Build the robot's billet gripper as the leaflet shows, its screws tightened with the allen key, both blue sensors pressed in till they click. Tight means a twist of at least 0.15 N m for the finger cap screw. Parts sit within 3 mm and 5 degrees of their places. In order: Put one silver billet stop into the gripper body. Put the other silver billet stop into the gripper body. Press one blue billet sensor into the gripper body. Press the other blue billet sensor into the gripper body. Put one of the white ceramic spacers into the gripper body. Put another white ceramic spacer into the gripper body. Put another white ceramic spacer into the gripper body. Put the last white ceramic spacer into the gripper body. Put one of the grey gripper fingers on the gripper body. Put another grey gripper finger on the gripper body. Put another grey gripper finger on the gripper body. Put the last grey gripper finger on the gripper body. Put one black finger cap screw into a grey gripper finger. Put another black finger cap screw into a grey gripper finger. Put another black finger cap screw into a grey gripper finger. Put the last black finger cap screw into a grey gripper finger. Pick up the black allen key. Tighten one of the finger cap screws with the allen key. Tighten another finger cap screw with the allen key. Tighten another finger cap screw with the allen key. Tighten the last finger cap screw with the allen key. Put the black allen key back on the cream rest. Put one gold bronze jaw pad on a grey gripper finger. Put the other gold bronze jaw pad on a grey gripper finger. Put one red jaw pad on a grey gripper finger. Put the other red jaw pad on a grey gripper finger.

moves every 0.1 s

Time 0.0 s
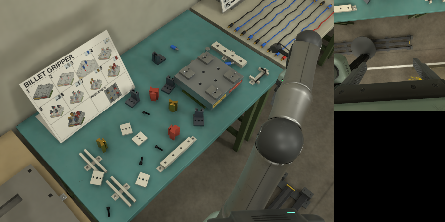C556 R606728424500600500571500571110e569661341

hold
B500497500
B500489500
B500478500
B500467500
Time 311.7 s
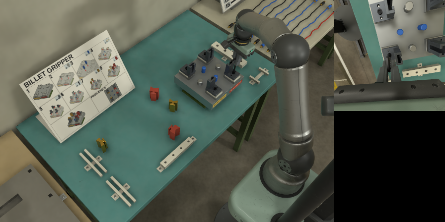C556 R580766493500600500438500578005e591667413

R500505500500500500500
R500504500
hold
hold
R500501500500523500500
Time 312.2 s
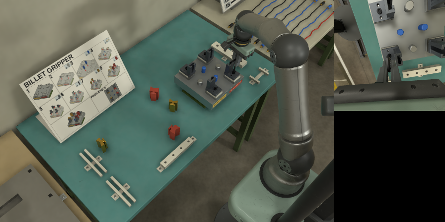C556 R580767494500600500442500581005e591667414

R500501500500546500500e488502497
R500501500500555500500
R500501500500557500500
R500501500500558500500
R500501500500558500500e483506498
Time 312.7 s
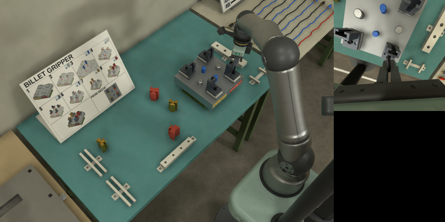C556 R580767494500600501543500590005e585668412

R500501500499558500500
R500501500499558500500
R500501500499558500500
R500501500500558500500e478509498
R500501499500558499500
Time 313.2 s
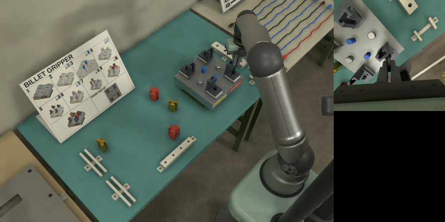C556 R580767494500600500600500501005e575672411

R500501499500558499500
R501501499499558500500
R501501499499559501500e476515500
R500501499500559500500
R500501499500558499500
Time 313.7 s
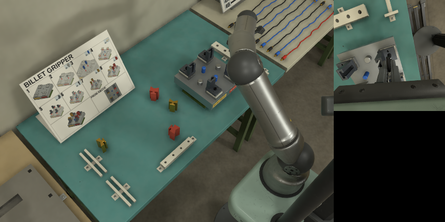C556 R580767494500600500544500410005e562679410

R500501499500558500500e475519501
R500501499499558500500
R500501499499558500500
R500501499500558499500e477524502
R500501499500558499500
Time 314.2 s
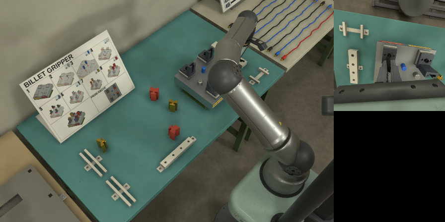C556 R580767494499600500448500414005e550690410

R500501499499558500500
R500501499499557500500e482524505
R500501499499552500500
R499501499500532500500
hold
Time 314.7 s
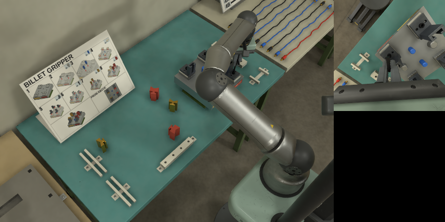C556 R580767493500600501400500492005e541700412

R500501499499501500500
hold
R500500499
R500495499499497500500
R500491499499490500500
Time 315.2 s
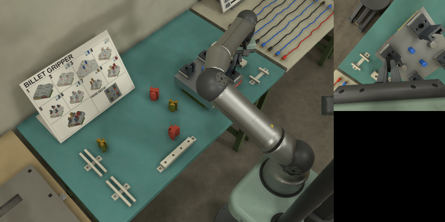C556 R580766493500600500401500488005e542700412

R500493499500471500500e508488498
R501498501500452500500e513483497
R501500501500444500500
R501500500500442500500
R500500500500442500500e520478497
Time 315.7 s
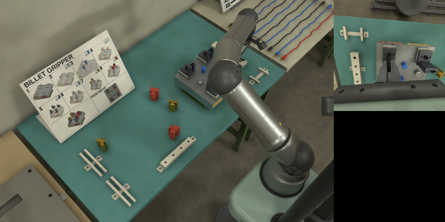C556 R580765493500600500442500419005e550690410

R500500501500442500500
R500500501500442500500
R501499500500442500500e522481499
R500499500500442500500
R499500501500442500500
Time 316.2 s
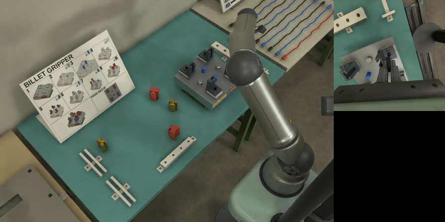C556 R580765494500600500557500418005e562679409

R500500501500442500500e523486502
R500500500500442500500
R499500500500442500500
R500499500500442500500e520490502
R499500500500442500500
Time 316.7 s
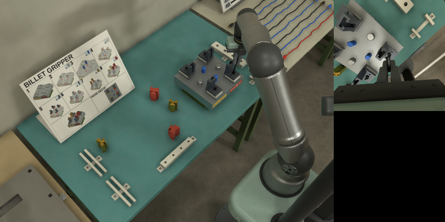C556 R580765494500600500599500516005e574672410

R499500500500442500500
R500500500500442500500
R500500500500442500500e515495502
R500500499500442500500
R499499499500442500500
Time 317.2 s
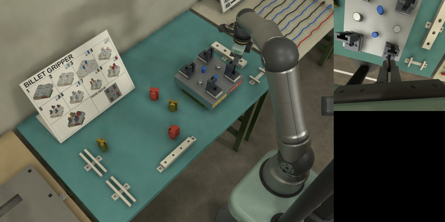C556 R580765494500600500529500596005e584668412

R500500500500442500500
R500500500500443500500
R500500500500448500500
R500501499500457500500e505499501
R500502500500475500500
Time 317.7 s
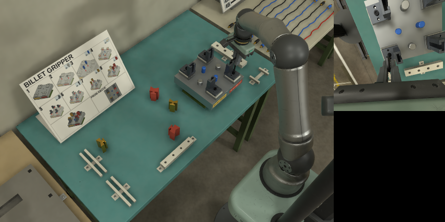C556 R580765493500600500444500583005e590667413

R500503500500491500500
R500504500
R500505500
R500504500
hold
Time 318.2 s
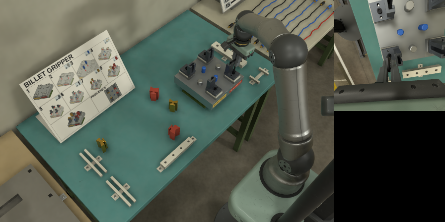C556 R580767494500600500437500578005e590667414

hold
R500501500500523500500
R500501500500546500500
R500501500500555500500
R500501500500557500500e485504497
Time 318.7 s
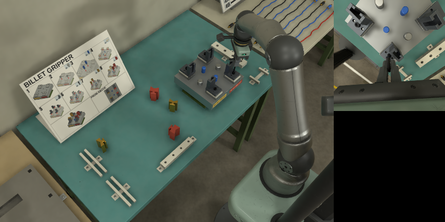C556 R580767494499600500500500600005e587668413

R500501500500558500500
R500501500500558499500
R500501500500558500500
R500501500499558500500e481507499
R500501500499558500500
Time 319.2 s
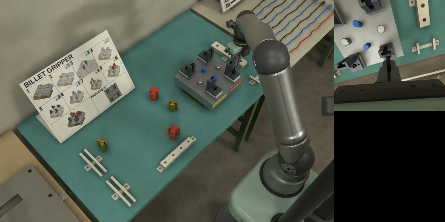C556 R580767494500600500590500544005e579671412

R500501500500558500500
R501501500500558500500e478510498
R501501500500558500500
R500501500500558499500
R500501499500559500500e475515499
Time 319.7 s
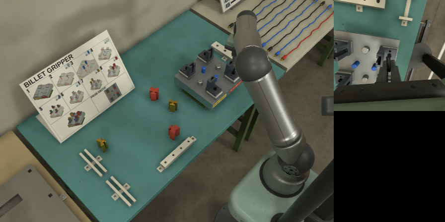C556 R580767494500600500579500439005e567676410

R500501499500558500500
R500501499500556500500
R500501499499547500500
R500501500499536500500e483514501
R500501499500532500500
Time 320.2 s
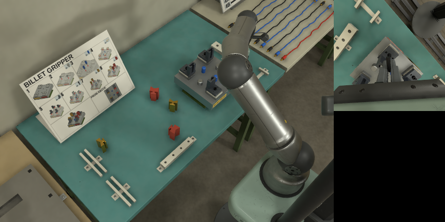C556 R580768494500600500508500400005e556684410

R500501499500531499500
R500501499499531500500
R500501499499531500500
R500500499500531500500e487514501
R500500499500530500500
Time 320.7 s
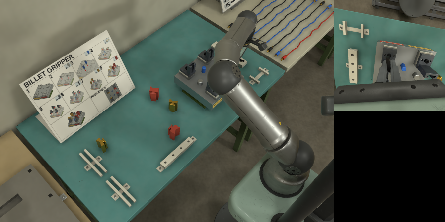C556 R580768494500600500445500416006e549690410

R500500499499524500500
R500500499499517500500
R500500499500510500500
hold
hold
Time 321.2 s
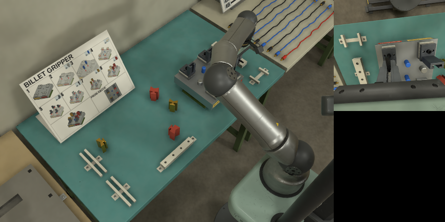C556 R580768494500600500428500430006e547693411

R500500499500513500500
R500500499500526500500
R500500499500526500500
R500500499500520500500e492511502
R501500499500512499500
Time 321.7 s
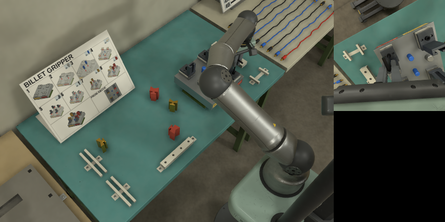C556 R580768494499600499408499460008e544697412

hold
hold
R500500499500480499500
R501499499500463499500
R501495499500471500500
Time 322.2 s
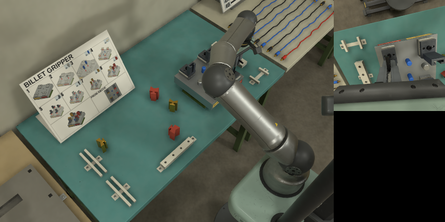C556 R580767493500600499425500434006e546695411

R500491500500481500500
R500494500500469500500e510487497
R500498500500452500500e516482498
R501500501500444500500
R501500501500442500500
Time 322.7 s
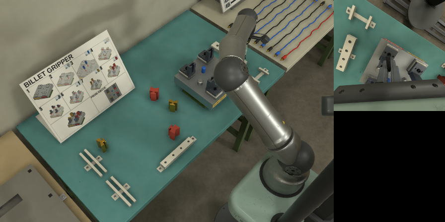C556 R580765494500600499494499400005e553686410

R500500501500442500500e523481499
R500500500500442500500
R500499500500442500500
R500499500500442500500e522485501
R499500501500442500500
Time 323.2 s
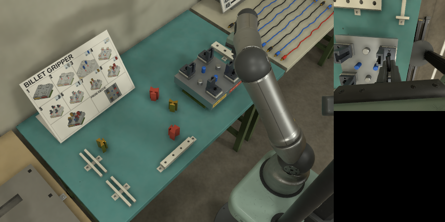C556 R580765494500600500587500451005e567676410

R499500501500442500500
R500499500500442500500
R500500499499442500500e518493502
R499500500500442500500
R499500500500442500500
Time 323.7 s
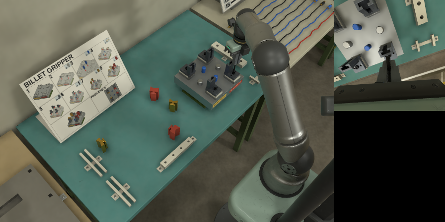C556 R580765494500600500582500557005e578670411

R500500499500442500500
R500500500500442500500
R500499500500442500500e512496502
R500500500500442500500
R499500499500442500500
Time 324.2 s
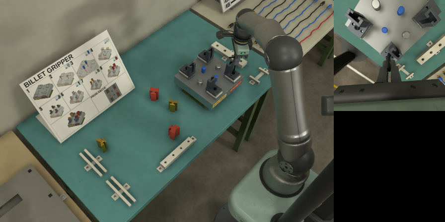C556 R580765494500600500485500599005e587668412

R500500499500442500500
R500500500500442500500
R500500500500444500500
R501500500500452500500e506499501
R501501500500464500500
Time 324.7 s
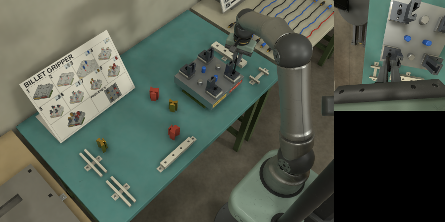C556 R580765493500600500408500540005e593666413

R500502500500480500500
R500502500
R499502500500499501500
R499502500
R500501499500500500500
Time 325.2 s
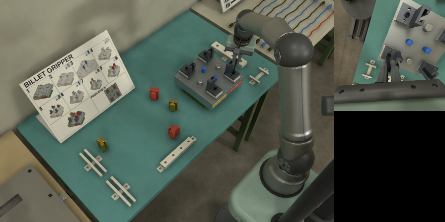C556 R580766494499600500404499529005e593666414

R500501499
R501501500
R502502500
R501503500
R499504500
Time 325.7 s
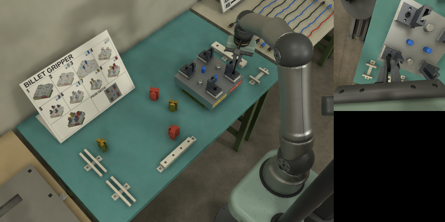C556 R580767493499600500404499529005e593666414

hold
hold
R500501500500500500516
hold
hold
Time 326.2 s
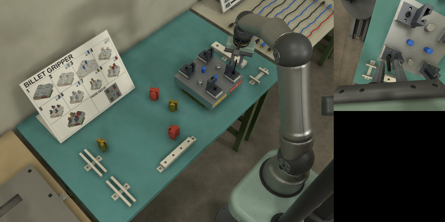C556 R580768493500600500404500529021e593667414

hold
hold
hold
hold
hold
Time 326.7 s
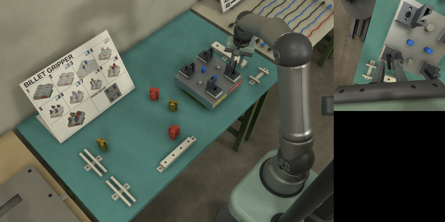C556 R580768493500600500404500529021e593667414

R500491500
R500481500
R500472500500501501500
R500470500501504502500
R503478499502512507500
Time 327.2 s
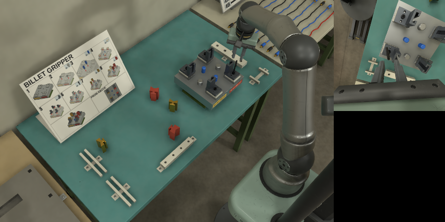C556 R580757493498600501405498532021e596664410

R504488497503520513500
R505494497502525517500
R506497497501527518500
R506499497499527519500
R506501496498527520500
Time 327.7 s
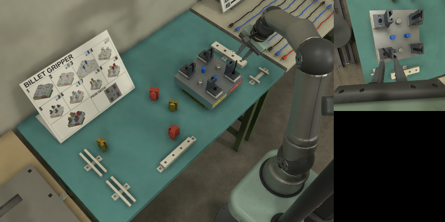C556 R583753492467594511439470573021e604661403

R506503497496526520500
R505504497494525521500
R504505498493524521500
R503506498492523522500
R501507499490522523500
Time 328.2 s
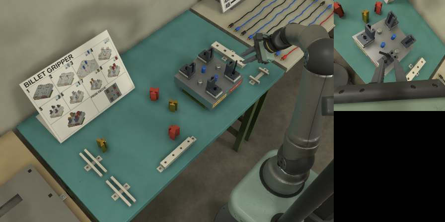C556 R585756490440577522494468594021e609660402

R501508499489520523500
R501507499489517521500
R500506500490514518500
R499506501492510513500
R499507500495506508500
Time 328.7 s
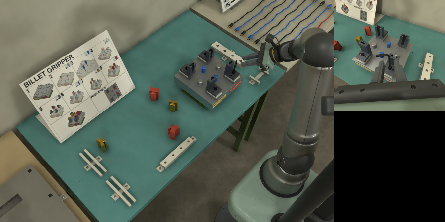C556 R585759490425560528526488596021e610663410

R500504500498503504500
R500502500499501502500
hold
hold
hold
R496502501499497498500e494502504
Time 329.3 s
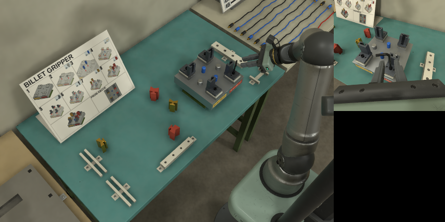C556 R585761490423557529530491595021e610663412

R491504504499496497500
R487508505499497498500
R487510504
R488509504
R491507503
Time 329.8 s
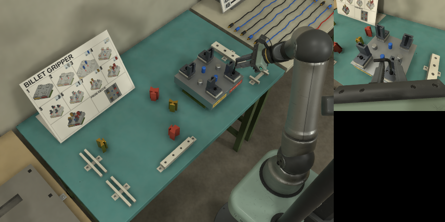C556 R580764492424560525525492597021e607665416

R496504502
hold
hold
hold
R500500500500500500478
hold
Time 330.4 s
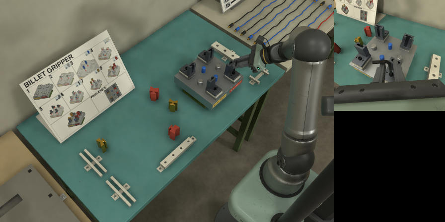C556 R578766493424560525525492596007e606666417

hold
hold
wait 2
R500491500
R504485502
R519493510498502499500
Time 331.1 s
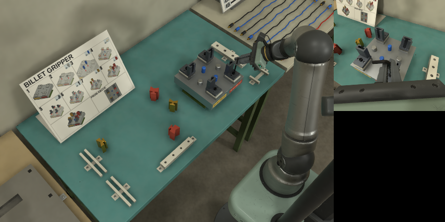C556 R580762494424560525525492596006e607665415

R533509519494505497500
R533518519486509493500
R527520514478515489500
R520518510476519487500
R517515507476520487500
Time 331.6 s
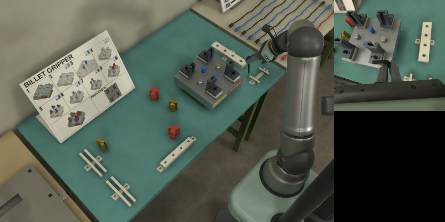C556 R595771502442579518550518585006e604669424

R515513505476522488500
R514513505477523489500e479511512
R514513505478524490500e478514516
R514513505479525490500e480517518
R514513504480525491500e482519520
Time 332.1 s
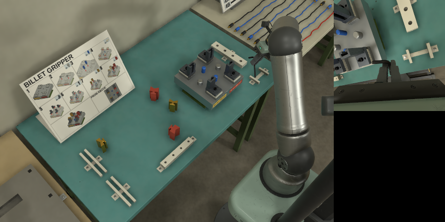C556 R603778505464593501585532542006e594676431

R513513504480526492500
R513513505480527493500
R513513505480527494500
R512513504481527495500
R511513504481527495500
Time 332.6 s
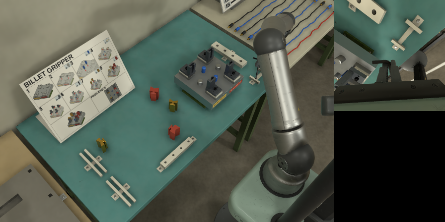C556 R610785507472594481595526483006e588689444

R511513504480527496500
R511514504479527497500
R511516505479526498500e512538529
R513519507480524498500
R517528509484518499500
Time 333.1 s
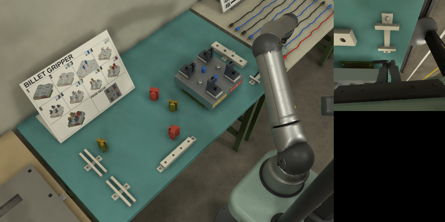C556 R616793510464586463578505438006e593709460

R519534510490511500500
R514529508496505500500
R507520504
R502510502
R501504501
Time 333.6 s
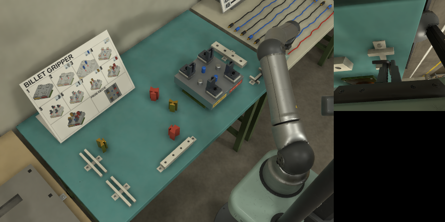C556 R622806513461582459571499430006e601722467

hold
hold
hold
R499503500
R499505500500500501500
R499506500
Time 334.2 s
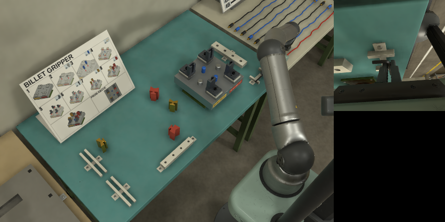C556 R622808513460582459571500430006e602722467

R499505500
R499503500
hold
hold
R500500500500500500514
hold
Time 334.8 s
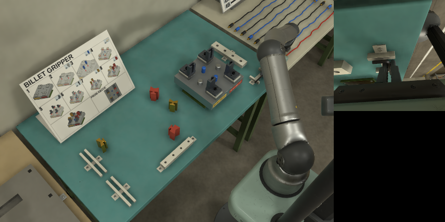C556 R621809513460582459571500430014e602723467

hold
hold
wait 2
R500491500500500500532
R499480500
R497467499501499500500e493481492
